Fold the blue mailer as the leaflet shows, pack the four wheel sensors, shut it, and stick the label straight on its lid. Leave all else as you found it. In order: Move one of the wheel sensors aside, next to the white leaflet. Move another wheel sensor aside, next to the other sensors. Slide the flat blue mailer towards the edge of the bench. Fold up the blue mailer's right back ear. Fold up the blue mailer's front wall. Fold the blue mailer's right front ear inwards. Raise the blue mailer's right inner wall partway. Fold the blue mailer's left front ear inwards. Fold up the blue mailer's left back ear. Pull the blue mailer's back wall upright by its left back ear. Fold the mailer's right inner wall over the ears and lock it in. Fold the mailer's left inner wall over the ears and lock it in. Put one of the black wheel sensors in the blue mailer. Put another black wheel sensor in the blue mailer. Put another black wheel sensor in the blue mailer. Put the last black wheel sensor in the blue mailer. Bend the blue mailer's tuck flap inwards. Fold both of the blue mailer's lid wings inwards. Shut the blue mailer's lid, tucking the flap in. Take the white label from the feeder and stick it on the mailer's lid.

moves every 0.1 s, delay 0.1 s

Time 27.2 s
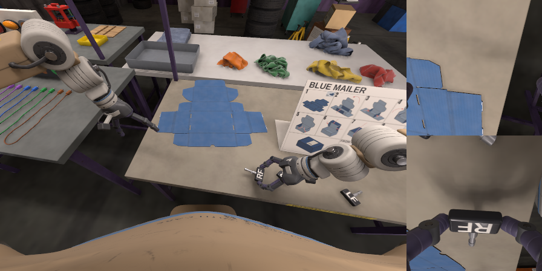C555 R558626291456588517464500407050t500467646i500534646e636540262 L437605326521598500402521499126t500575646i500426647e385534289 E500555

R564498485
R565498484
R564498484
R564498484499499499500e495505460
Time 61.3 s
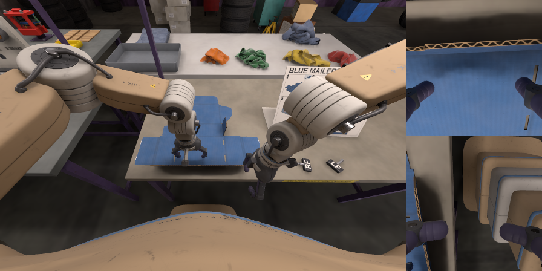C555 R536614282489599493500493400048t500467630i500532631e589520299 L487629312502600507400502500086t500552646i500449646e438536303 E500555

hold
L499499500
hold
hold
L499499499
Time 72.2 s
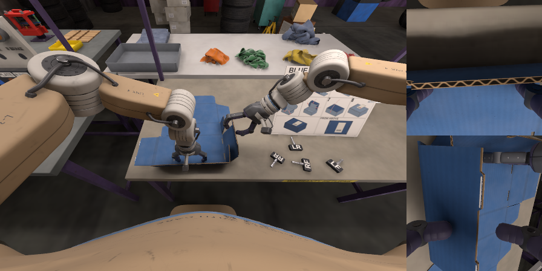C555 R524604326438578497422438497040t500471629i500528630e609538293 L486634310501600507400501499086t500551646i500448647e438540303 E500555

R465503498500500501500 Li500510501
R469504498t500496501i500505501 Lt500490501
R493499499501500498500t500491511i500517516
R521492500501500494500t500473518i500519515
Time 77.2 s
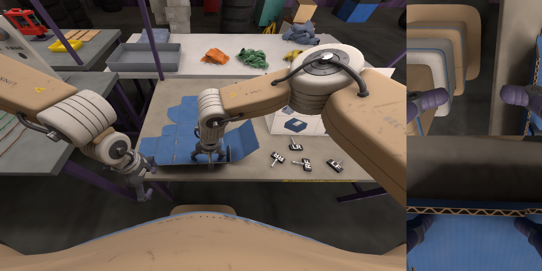C555 R504633311498600506400499496086t500448646i500550647e551536302 L457620282511599499495502600048t500532630i500468630e405524298 E500555

L500518511506500500500
L497506521
L497499527
Ri500501500 L499498529
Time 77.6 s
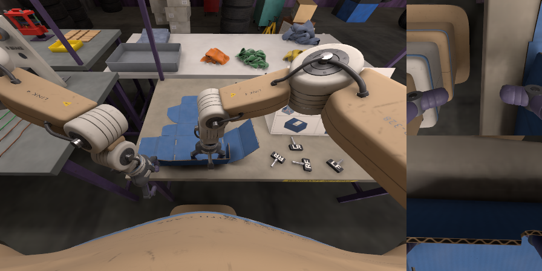C555 R504633311498600506400499496086t500448646i500550647e551536302 L456627288511599505495495600047t500532630i500468630e406532300 E500555

L502498528
Rt500502501i500502500 L505498528
L511498526e509497503
L516499523e515497505
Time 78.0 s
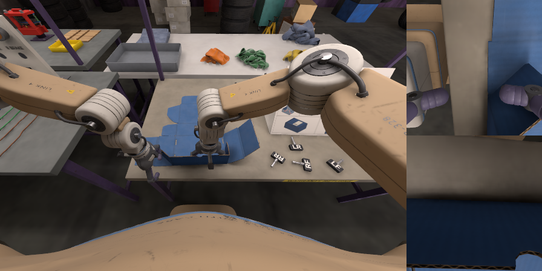C555 R504633311499600506400499496086t500448646i500551646e551536302 L457627300511599505495495600047t500532630i500468630e403531299 E500555

L520499519t500501499
L523498516t500496500i500506500
L522497511t500489500i500512500
Rt500502500 L519497506t500488500i500512500
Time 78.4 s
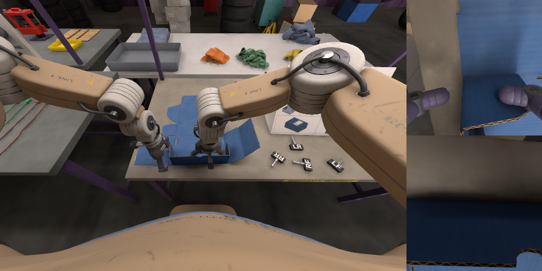C555 R504633311499600506400499496086t500448646i500551646e551536302 L465626308511599505495495600042t500530630i500471630e411530301 E500555

Ri500502501 L517498502t500496500i500505500
L517498501t500499500i500499500
L515498499
L512498498t500503500i500502499
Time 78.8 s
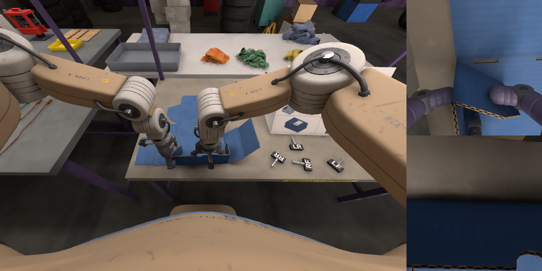C555 R504633311499600506400499496086t500448646i500551646e551536302 L472626310511599505495495600031t500522630i500474631e417530303 E500555

L510499497t500497497i500514494
Rt500502501 L509499497t500490494i500523488
Ri500502501 L508498497t500484491i500527484
L506498499t500491496i500516492
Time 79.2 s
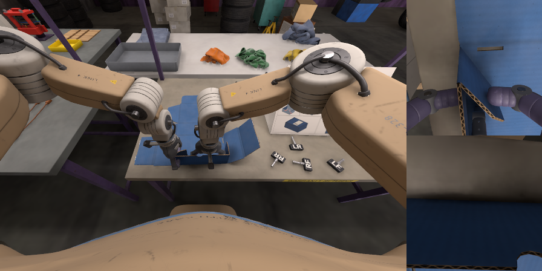C555 R504633311499600507400499496087t500448646i500552647e551536302 L476626308511599505496495600016t500517626i500484627e421531303 E500555

L501498501t500504502i500498501
L497498504t500511505i500489505
Rt500503501i500500501 L493499505t500512504i500487504
L489499503t500509503i500488503
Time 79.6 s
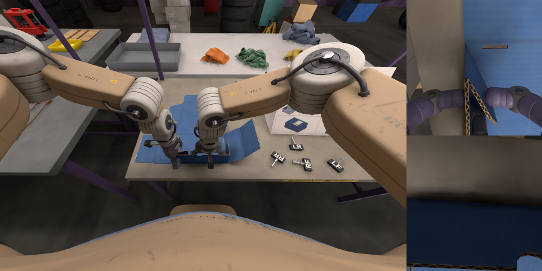C555 R504633311499600506400499496088t500448646i500553647e551536302 L475626309511599506495495600021t500520628i500483628e421531303 E500555

Ri500499501 L486496501t500511502i500487502
Rt500504500i500496500 L484491500t500509501i500489501
Rt500508500i500489500 L487482499t500505501i500491501
Rt500512500i500483500 L490474498t500501500i500496500e489479495
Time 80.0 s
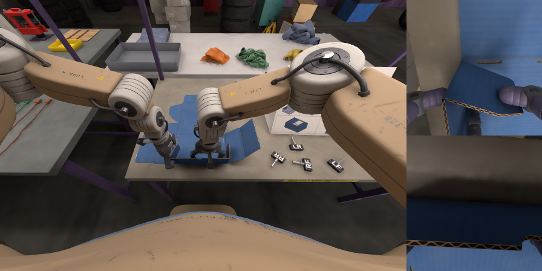C555 R504633311499600507400499496088t500448646i500552646e551536302 L469623310511599506495495600048t500532630i500468630e416529302 E500555

R502506497t500511500i500484500 L492470498t500499501i500503499
R502504497t500509501i500488501 L490470500499498501500t500495500i500513497
R501496497t500505501i500494501 L478476512496484499500t500488497i500521492
R500487498t500504501i500496501 L466482527494468498500t500498499i500502501
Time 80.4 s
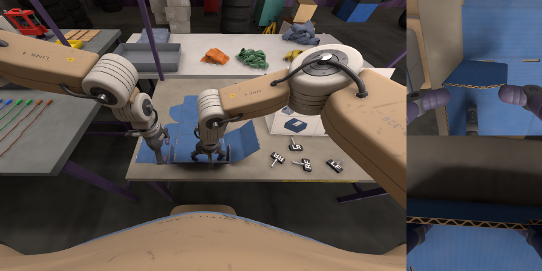C555 R504633311499600507400499496078t500451646i500546646e551537302 L464613310511599505492496600040t500529630i500473629e411521299 E500555

R497485503t500496500i500504500 L464491538493460497500
R495489507t500488500i500513500 L469497543493459497500t500504501
R493494509t500484500i500518500 L476505547492458497500
R493495509t500487499i500515499 L483512548492458497500
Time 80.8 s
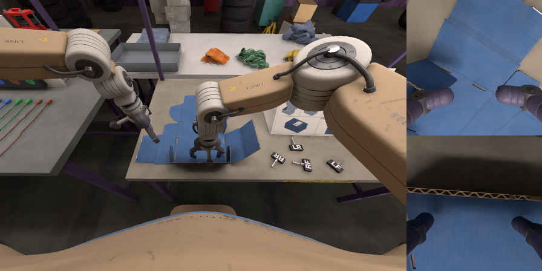C555 R502629312498600506400499496089t500446647i500551647e551534301 L450610327514599501438508578039t500528630i500473630e400522295 E500555

R494495509i500509499 L492521546493458497500
R494495509 L499528542494457497500
R493496509 L509536532494458497500
R493497509 L515540523494461498500
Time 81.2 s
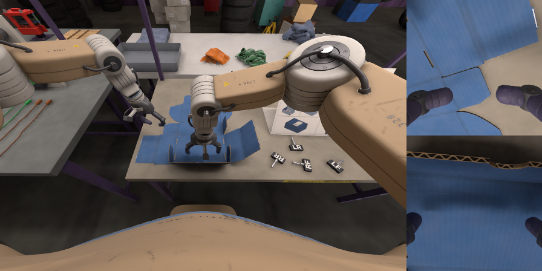C556 R499628316498600506400499496110t500436646i500563646e547533300 L447620346519598499405519526040t500529630i500472630e408531299 E500555

R497505505 L513527512497475499500
R500512501t500501500 L507509503500491500500
R501513499
R501511498 L501499497501500500500
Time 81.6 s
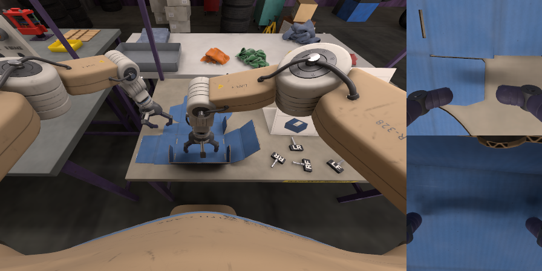C556 R497631319498600506400499496110t500436646i500563646e544535299 L450629351521598500402521496040t500529630i500472630e418541302 E500555

R501510498
R501509499 L501499498
R501506499
Rt500501501
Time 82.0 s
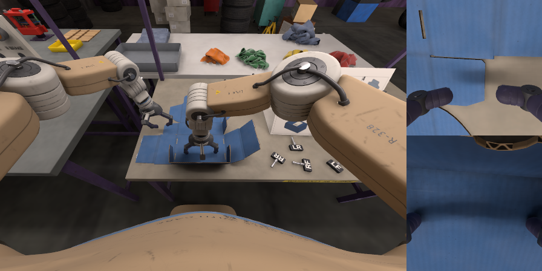C555 R497634319499600507400499496110t500436645i500563646e543538299 L451629351521598501402521496040t500529630i500472630e417541302 E500555

hold
Ri500500501
R502506499t500501501 L501500499
R502507499 L504506501500501500500
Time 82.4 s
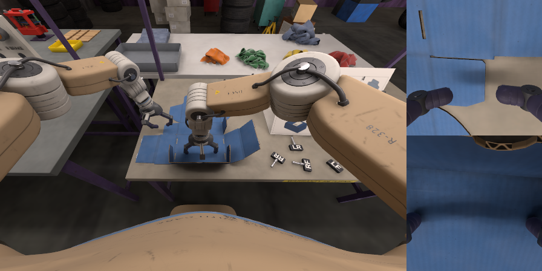C555 R497634319499600506400499496110t500436645i500563646e543538299 L451629351521598501402521496040t500529630i500472630e417542302 E500555

R502508499 L506513503500502500500
Rt500502502 L507516504500502500500
L506515504500502500500
L504509503
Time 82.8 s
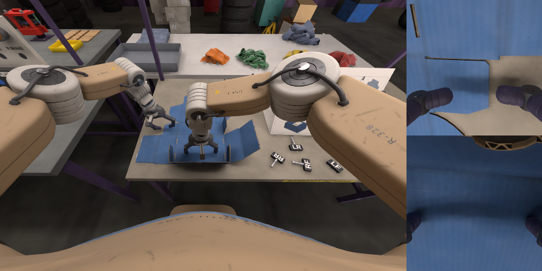C555 R497634319499600506400500496110t500436646i500563646e543538299 L452635353521598500402521498040t500529630i500472630e424545303 E500555

Rt500502501 L504502501
L508499498
L513499498
L511499498
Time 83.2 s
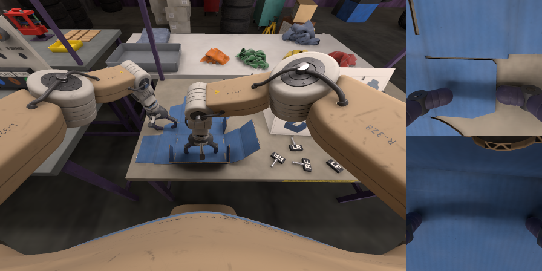C555 R497634319500600506400500496110t500436647i500563646e542538299 L455637354521598500402521499040t500529630i500472630e429548303 E500555

L508498498
Rt500503500 L505495498t500496500
L505490498t500494500
L506484498502501500500t500493499
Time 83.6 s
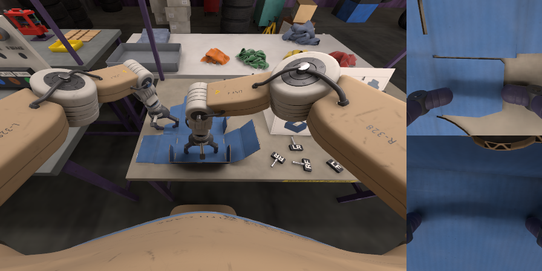C555 R497634319499600506400500496110t500436646i500563646e543538299 L456636354521598500402521499045t500534631i500472630e431547303 E500555

L508480498503501500500t500491498
L512478497505500499500t500490497
L517477497506500499500t500490497e481484499
L522479497507500499500t500489497
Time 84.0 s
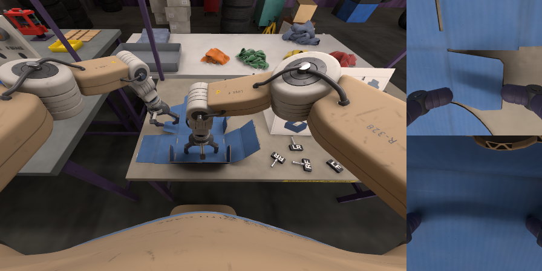C555 R498634319499600506400499496110t500436645i500563646e543538299 L458628354520598506402520500044t500533631i500472630e424542303 E500555

Rt500504502i500501501 L526481497507501499500t500489497
L529486497506501498500t500490499
L529492497505500499500
L529496497505500499500t500499502
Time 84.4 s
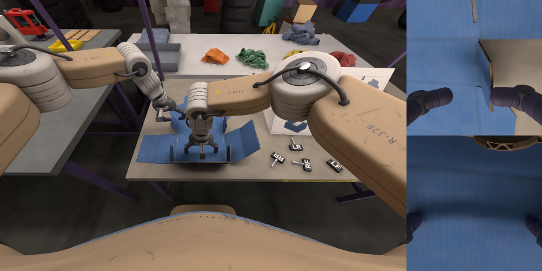C555 R497634320499600506400500496110t500436646i500563647e543538299 L468620354520597515402520503033t500521626i500472630e421537303 E500555

L527499497504500499500t500502503
L524502498503500497500t500505504
Ri500500501 L520506499503501494500t500506503
L515509499503501493500t500507503
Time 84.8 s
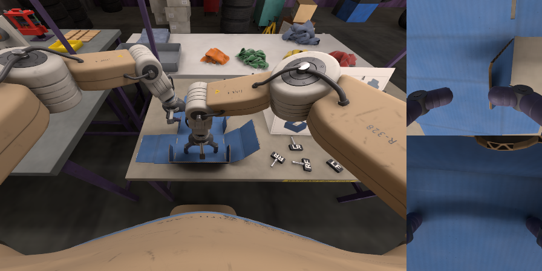C555 R497634320499600506400500496110t500437646i500564647e542538299 L478620353523595520403522504033t500522628i500472630e425538304 E500555

L512510500503501494500t500507502
L508506499502501496500
Rt500504501i500497501 L504502499t500503501
Rt500507501i500491501
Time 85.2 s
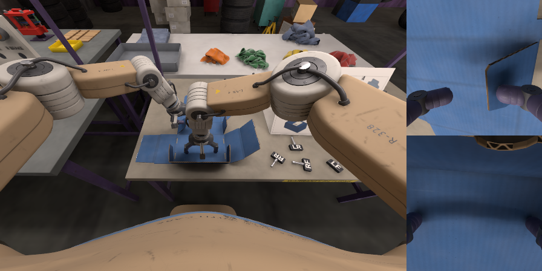C555 R497633320499600506400499496110t500436646i500563647e543538299 L482624354530593522404529507041t500529631i500472630e423542303 E500555

Rt500511501i500485502 Lt500501500
L502500499
Rt500509502i500488502 L507507499501501497500t500499499
Rt500507502i500491502 L513515499503502494500
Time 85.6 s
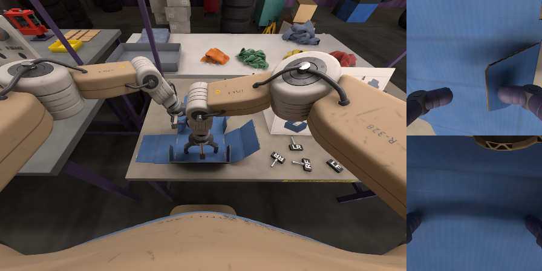C555 R497634319499600506400499496110t500436645i500563647e543538299 L483625354530593523405530507042t500531631i500472630e423542303 E500555

Rt500505501i500494501 L514519499502501495500
Rt500504501i500495501 L512518499t500499500
Ri500497501 L508510499t500498500
Rt500504501 L502501499
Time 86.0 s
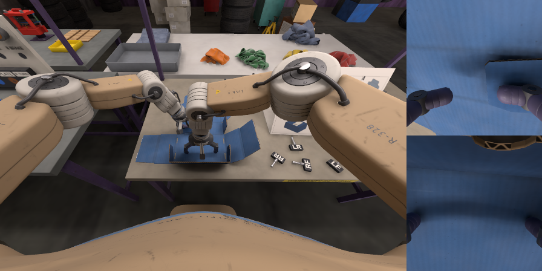C555 R497634319499600506400499496110t500435645i500562646e543538299 L488632353536590524407535509041t500529630i500472630e425549303 E500555

Rt500503501i500498501 L494489499
L487479499500499502500
Rt500502501i500498501 L480477499498499506500
L478482500496498509500t500495500i500505500
